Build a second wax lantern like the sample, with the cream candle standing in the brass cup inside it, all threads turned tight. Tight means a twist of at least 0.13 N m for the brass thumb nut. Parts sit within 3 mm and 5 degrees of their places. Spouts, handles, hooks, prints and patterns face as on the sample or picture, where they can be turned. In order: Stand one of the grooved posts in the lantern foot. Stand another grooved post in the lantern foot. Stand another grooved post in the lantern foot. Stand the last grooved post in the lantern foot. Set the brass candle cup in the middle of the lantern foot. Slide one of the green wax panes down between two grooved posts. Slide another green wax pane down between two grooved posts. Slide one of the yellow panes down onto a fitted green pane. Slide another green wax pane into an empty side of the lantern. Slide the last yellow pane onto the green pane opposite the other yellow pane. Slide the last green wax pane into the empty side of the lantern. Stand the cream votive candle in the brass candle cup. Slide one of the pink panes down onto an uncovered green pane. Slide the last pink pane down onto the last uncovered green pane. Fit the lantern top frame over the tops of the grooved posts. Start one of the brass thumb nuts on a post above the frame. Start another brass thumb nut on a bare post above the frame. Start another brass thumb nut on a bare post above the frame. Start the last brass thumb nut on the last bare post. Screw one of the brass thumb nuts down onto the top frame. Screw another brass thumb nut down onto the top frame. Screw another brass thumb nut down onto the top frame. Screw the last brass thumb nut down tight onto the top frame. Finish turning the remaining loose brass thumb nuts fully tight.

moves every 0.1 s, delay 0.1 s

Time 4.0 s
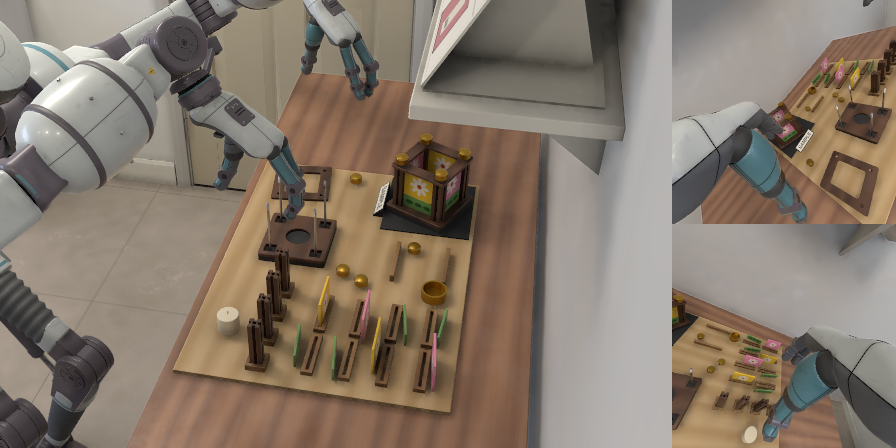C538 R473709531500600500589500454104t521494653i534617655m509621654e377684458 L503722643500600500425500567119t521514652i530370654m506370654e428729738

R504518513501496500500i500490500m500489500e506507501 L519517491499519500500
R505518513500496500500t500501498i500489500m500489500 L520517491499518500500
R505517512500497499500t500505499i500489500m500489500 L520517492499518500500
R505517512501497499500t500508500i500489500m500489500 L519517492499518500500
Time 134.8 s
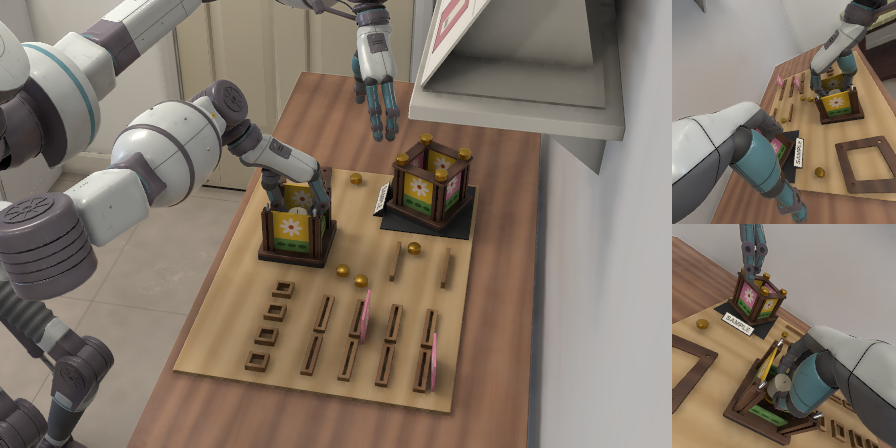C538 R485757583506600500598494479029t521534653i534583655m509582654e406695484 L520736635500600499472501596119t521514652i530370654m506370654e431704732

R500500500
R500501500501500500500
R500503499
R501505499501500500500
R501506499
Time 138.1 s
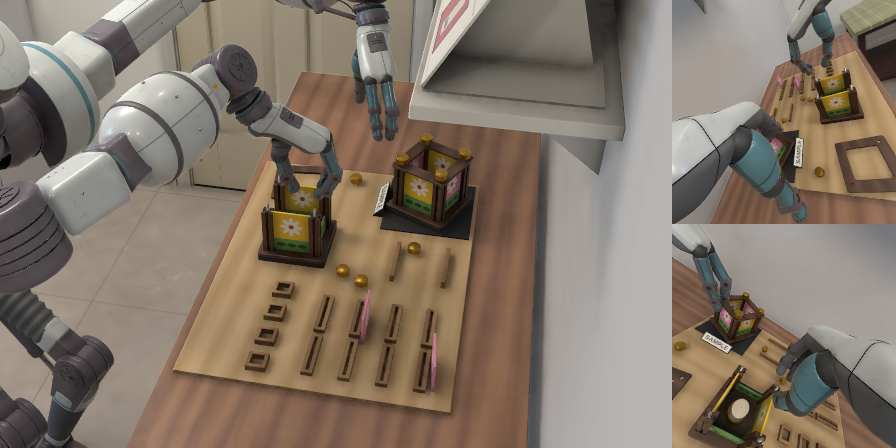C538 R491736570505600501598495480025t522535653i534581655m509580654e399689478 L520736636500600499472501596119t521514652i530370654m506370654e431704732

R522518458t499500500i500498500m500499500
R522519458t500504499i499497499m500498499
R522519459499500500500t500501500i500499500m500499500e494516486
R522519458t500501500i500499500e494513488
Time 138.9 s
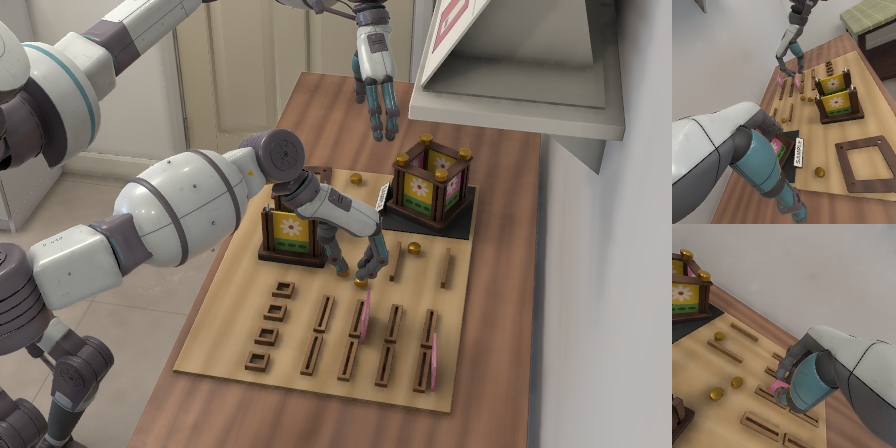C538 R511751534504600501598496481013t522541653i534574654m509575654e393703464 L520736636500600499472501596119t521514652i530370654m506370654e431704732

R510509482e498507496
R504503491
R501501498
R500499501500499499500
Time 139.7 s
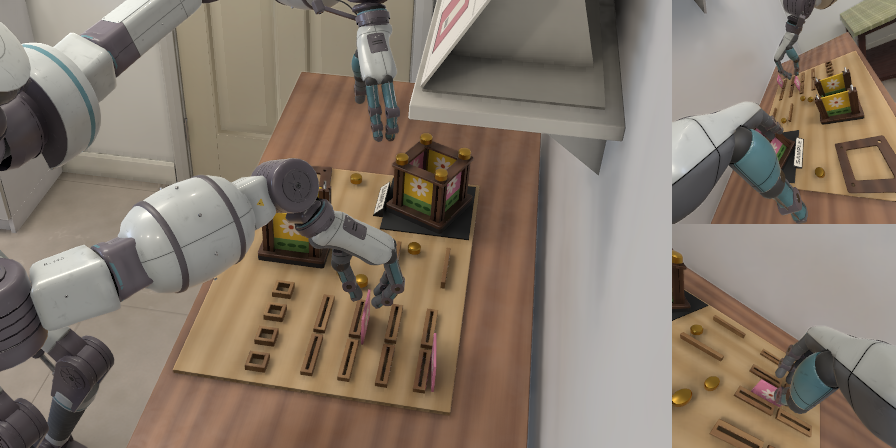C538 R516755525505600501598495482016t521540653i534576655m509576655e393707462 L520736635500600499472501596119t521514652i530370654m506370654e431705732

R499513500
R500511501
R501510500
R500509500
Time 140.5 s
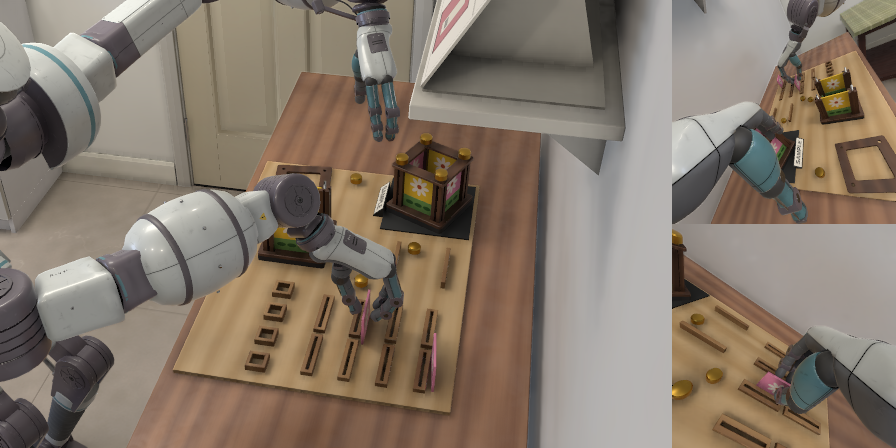C538 R516763525504600500598496482016t521540653i534576655m509576655e393711462 L520736636500600499472501596119t521514652i530370654m506370654e431705732

Rt500504500i500495500m500495500
Rt500504500i500495500m500495500
Rt500504500i500494500m500495500
Rt500504500i500494500m500495500
Rt500504500i500494500m500495500
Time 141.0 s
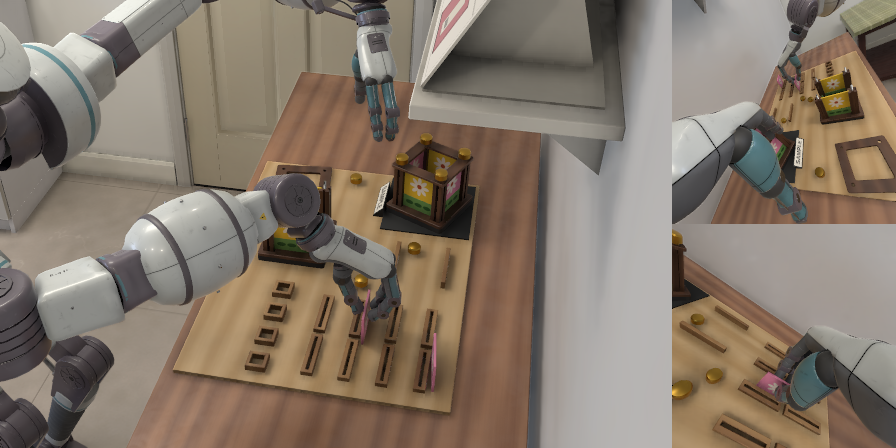C538 R516763525504600500598496482006t522544653i534571655m509571655e393711462 L520736636500600499472501596119t521514652i530370654m506370654e431705732

Rt500504500m500495500
Rt500503499i499498499m500498499
Rt501510496i498495497m499496497
Rt502517494i498493497m499494496
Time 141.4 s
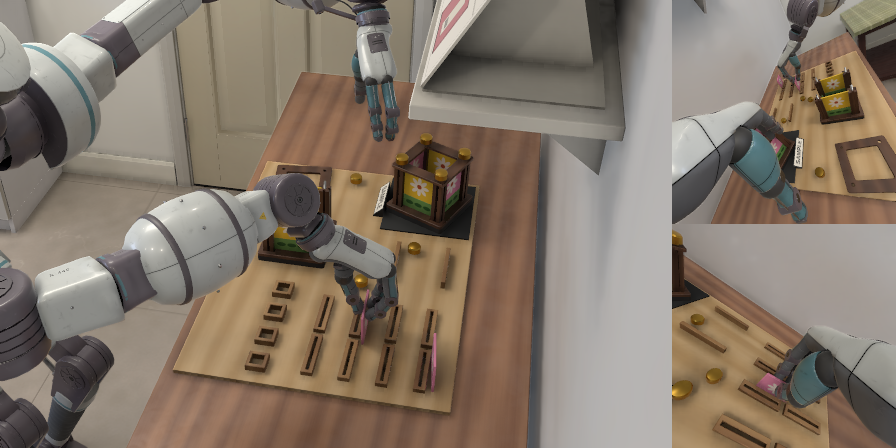C538 R516763525504600500598496482001t522545654i534566655m509567655e393711462 L520736636500600499472501596119t521514652i530370654m506370654e431705732

Rt502517494i498492497m499493496
Ri498491497
Rm500493496
hold
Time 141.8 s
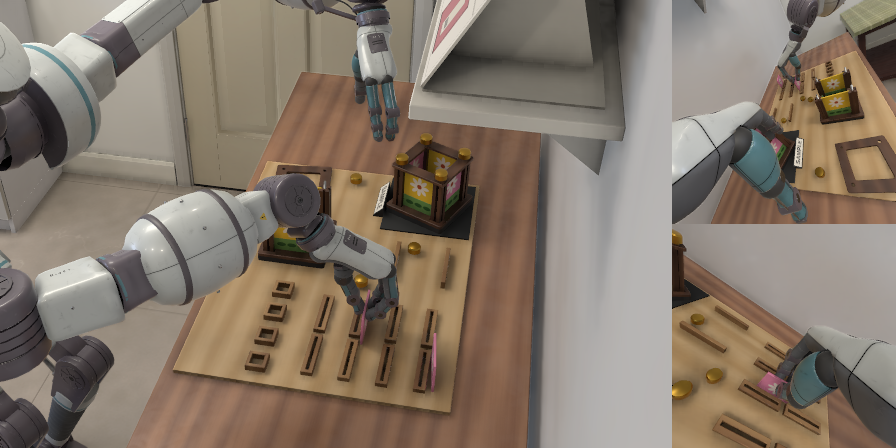C538 R516763525504600500598496482000t522547653i533566655m509567654e393711462 L520736636500600499472501596119t521514652i530370654m506370654e431705732

hold
R500493500
R499484501e499490501
R497476509e500483505
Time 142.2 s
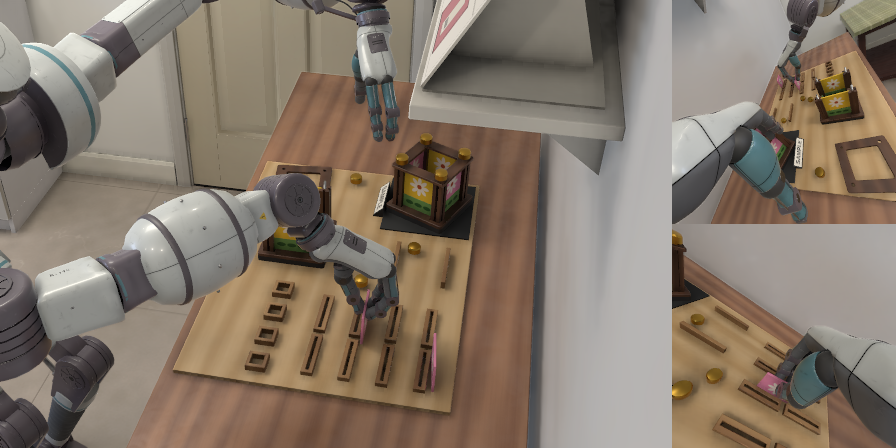C538 R516762525504600500598496482000t522547653i533566655m510567654e393710462 L520736635500600499472501596119t521514652i530370654m506370654e431705732

R493472519500501500500
R489473531
R487475540
R485478544e508481516
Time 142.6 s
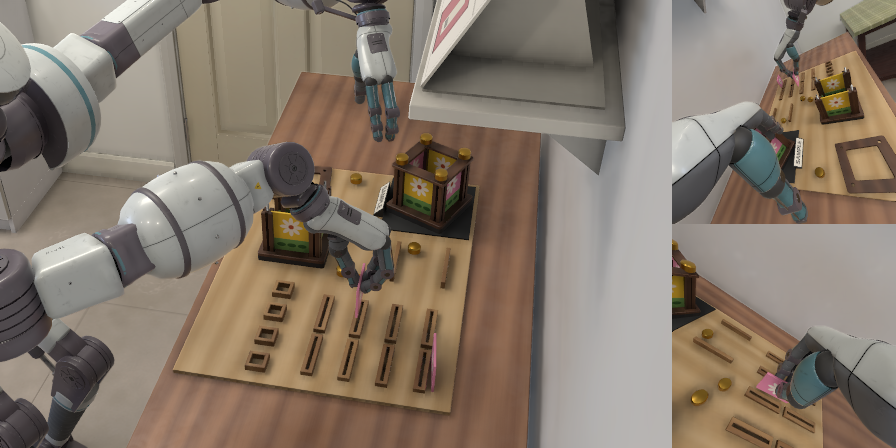C538 R513751533504600500598496481000t522547653i533566655m510567654e394703465 L520736635500600499472501596119t521514652i530370654m506370654e431705732

R485478544e508480517
R484477544e509481519
R484479544e509482520
R485479544501500500500e509482521
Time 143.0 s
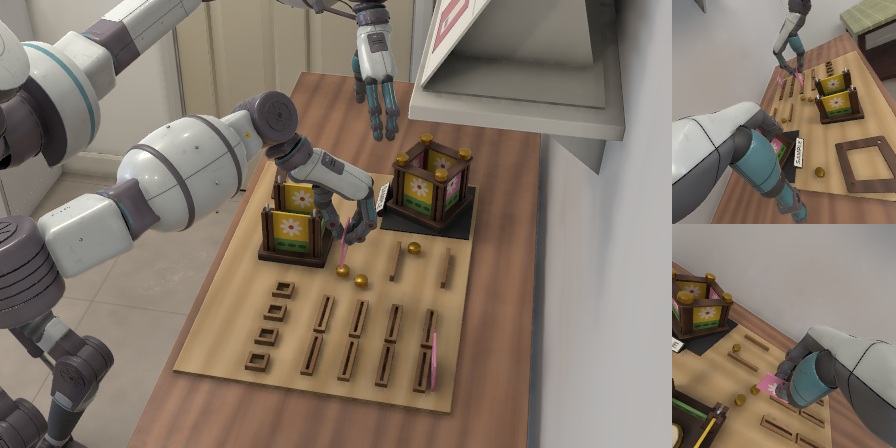C538 R506741552505600500598495481000t522547653i533566655m510567654e398695473 L520736636500600499472501596119t521514652i530370654m506370654e431704732

R485478543e509481523
R484478543e509482524
R485481542e509484524
R489493533
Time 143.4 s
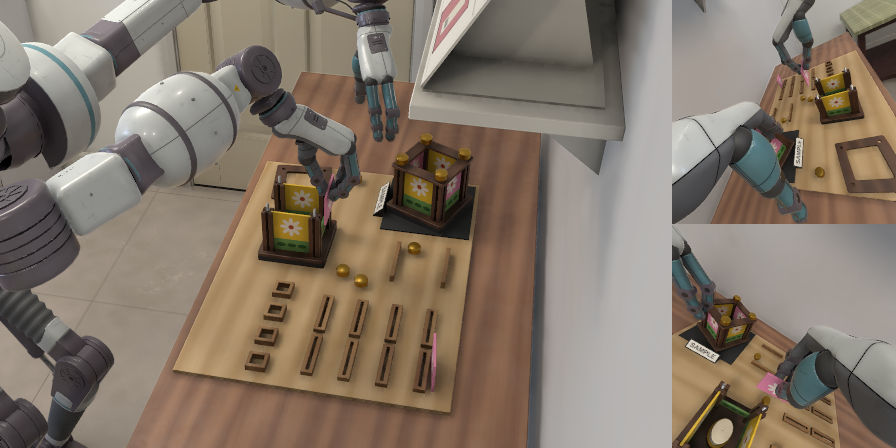C538 R499732570505600501598495481000t522547653i533566655m510567654e402687482 L520736635500600499472501596119t521514652i530370654m506370654e431704732

R493507521
R497509509
hold
hold
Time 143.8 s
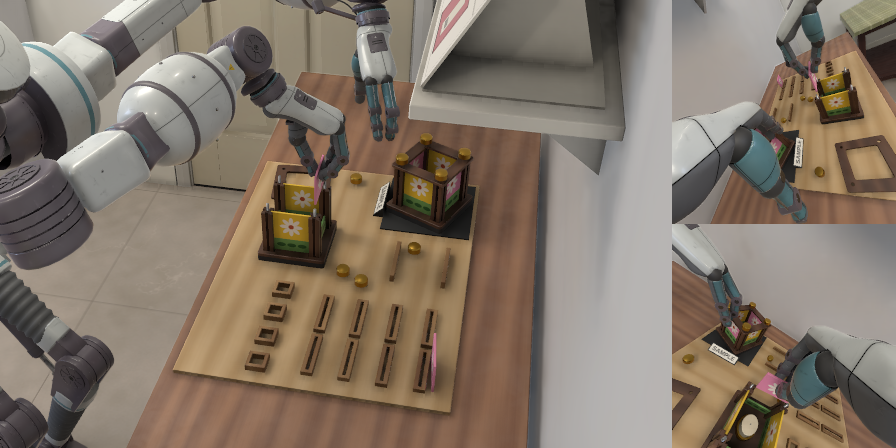C538 R496732581505600500598495481000t522547653i533566655m510567654e404686488 L520736636500600499472501596119t521514652i530370654m506370654e431704732

hold
R499503497505502498500
R499507495510503497500
R499509494509502498500
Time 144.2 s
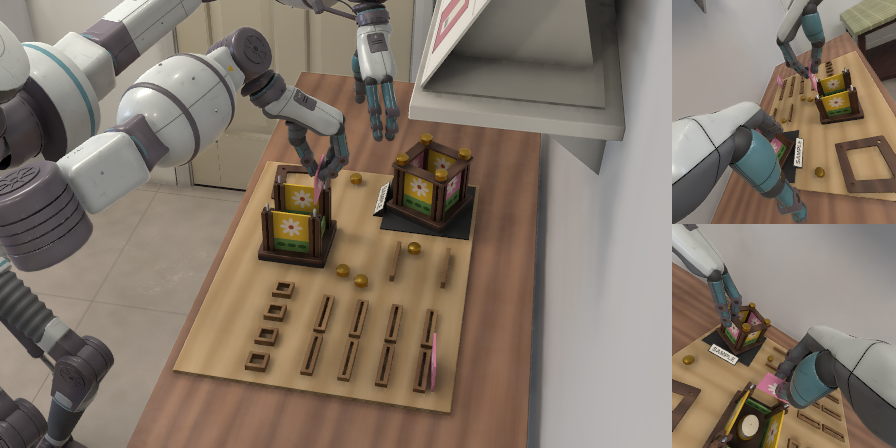C538 R496732581506600503598495479000t522547653i533566655m510567654e404687486 L520736636500600499472501596119t521514652i530370654m506370654e431704732

R499508496505501499500
R499506500
R500505502
R500503500
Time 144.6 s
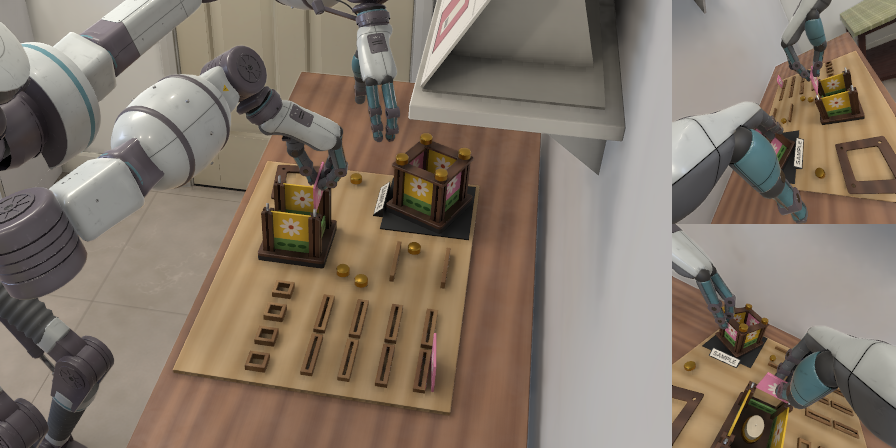C538 R495735579508599512597495477000t522547653i533566655m510567654e403692481 L520736635500600499472501596119t521514652i530370654m506370654e431704732

R500503498e498497499
R500502497e498497499
R499502498
R500503501499500500500
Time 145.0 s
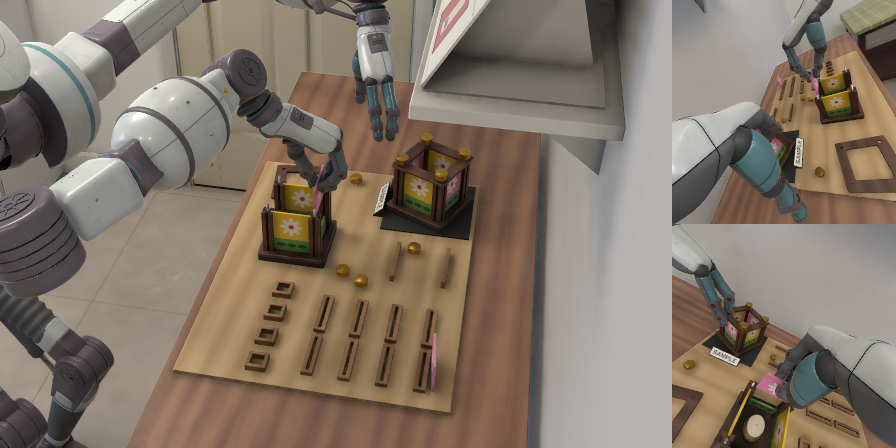C538 R496737579508599512597495477000t522547653i533566655m510567654e403691481 L520736635500600499472501596119t521514652i530370654m506370654e431704732

R501505502497500501500
R501506504494500501500
R501505506493500501500
R501503504495500501500
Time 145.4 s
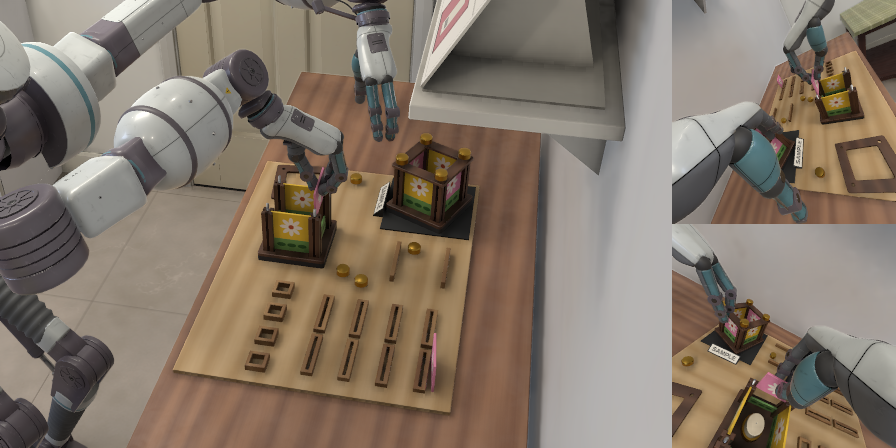C538 R496739579507599507597495477000t522547653i533566655m510567654e404691483 L520736635500600499472501596119t521514652i530370654m506370654e431704732

R500501501
hold
hold
R500509500
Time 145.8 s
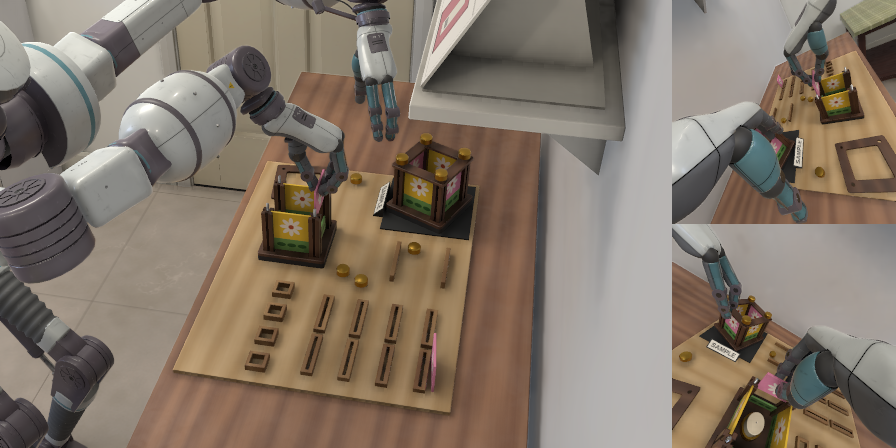C538 R496739580506600503597495477000t522547653i533566655m510567654e405690486 L520736636500600499472501596119t521514652i530370654m506370654e431704732

R500518501
R500524501e503510498
R500523500e502508498
R500518499
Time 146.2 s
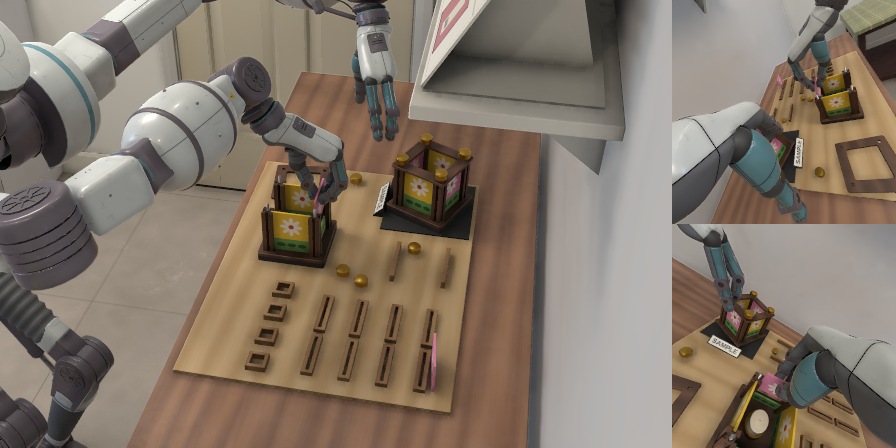C538 R496746580506600503597495478000t522547653i533566655m510567654e406693485 L520736636500600499472501596119t521514652i530370654m506370654e431704732

R500512500t501512496i499494498m499495498
Rt500504499i500498499m500498499
R500502500t500499500i499500500m500501500
R500500500i500501500
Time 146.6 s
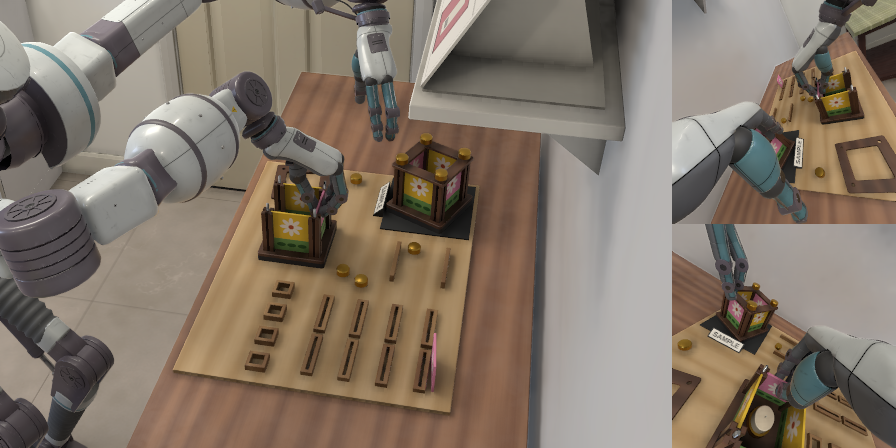C538 R496751580506600503597495477000t522547653i533566655m510567654e407695485 L520736635500600499472501596119t521514652i530370654m506370654e431704732

Ri500501500m500501500
Rt500499500m500501500
Rt500497500i500503500m500503500
Rt500495500i500504500m500504500
Rt500497500i500505500m500504500
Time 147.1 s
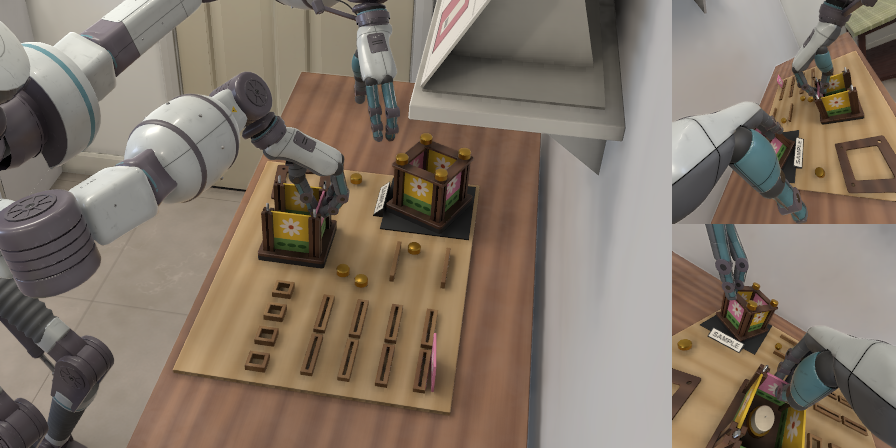C538 R496751580506600503597495477005t521544653i533569655m510569654e407695485 L520736636500600499472501596119t521514652i530370654m506370654e431704732

Rt500499500i500504500m500503500
hold
Rm499501500
hold
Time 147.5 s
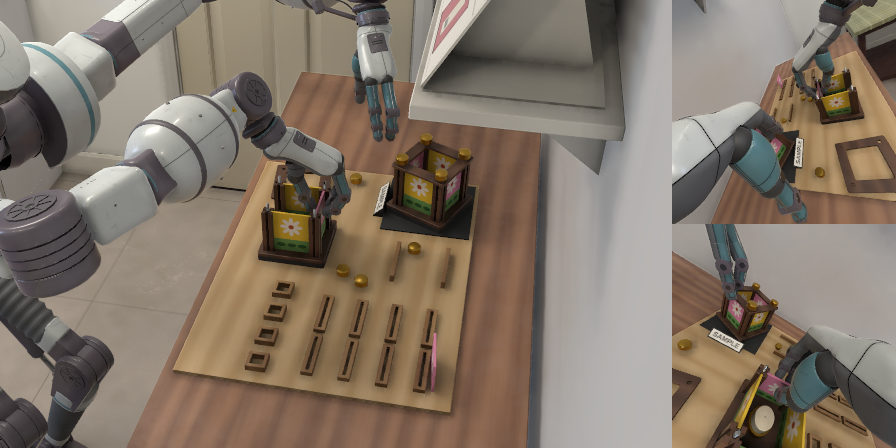C538 R496751580506600503597495477012t521541653i533574655m509574654e407695485 L520736636500600499472501596119t521514652i530370654m506370654e431704732

hold
R500490500
R501480499t500498500i500502499m500502500
R503471495500499500500e494487499
R507471488500498500500i500502500e492487496
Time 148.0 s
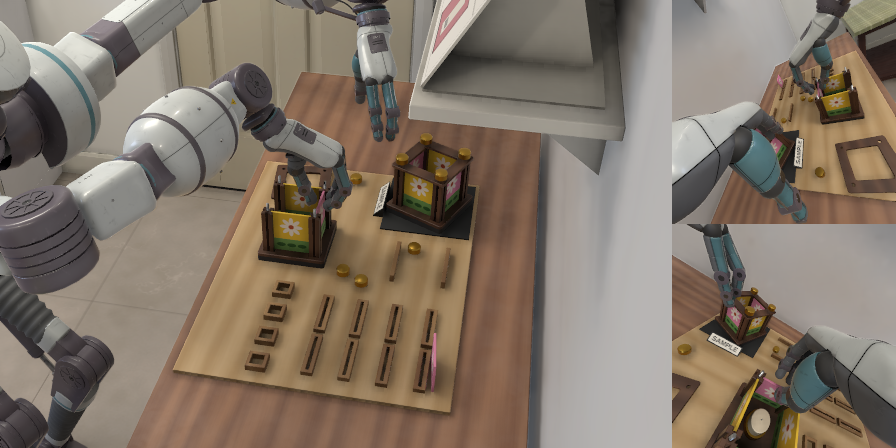C538 R496746580506600503597495478014t521540653i533575654m509575654e406694485 L520736636500600499472501596119t521514652i530370654m506370654e431704732

R515482474500498500500e491496489
R522497461500498500500e492508483
R526507454500498501500e492513481
R526509454
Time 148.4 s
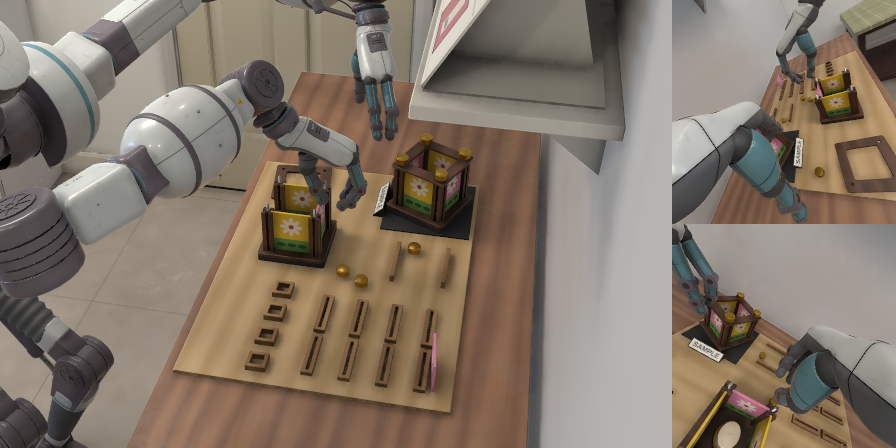C538 R503740568506600503598495481016t521539653i533577655m509576654e403692481 L520736636500600499472501596119t521514652i530370654m506370654e431704732

R525510456499499500500
R525510457499498499500
R525509456499498499500e495512488
R525510455499498500500e496512490
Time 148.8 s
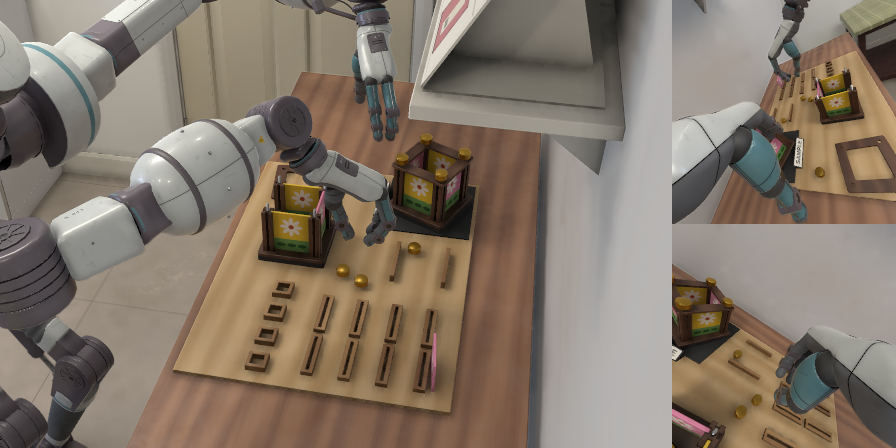C538 R514744549505600502599495484016t521539653i533577655m509576654e400699474 L520736636500600499472501596119t521514652i530370654m506370654e431704732

R525509455e498513492
R525510456500498500500e499514493
R525510456e500513495 Le501501500
R526510456499498499500e501513497
